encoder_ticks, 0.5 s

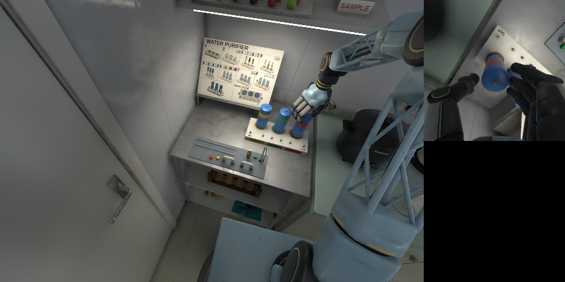R joints 15 39 15 94 -12 49 -116, 770 -58 978, -1 0 -100, -51 86 0, 65, tips 0 -45 176, 30 43 178, 0 43 178, -30 41 178. Torso joints 532. Base. Camera 11 222 1674, 57 15 -81, 25 -97 0
2220,2497,2217,3117,1907,2600,732,65,0,-45,176,30,43,178,0,43,178,-30,41,178,532,0,0,2048

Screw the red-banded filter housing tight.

2320,2521,2362,3117,1783,2624,248,64,0,-45,176,30,42,179,0,43,178,-30,43,178,532,0,0,2048
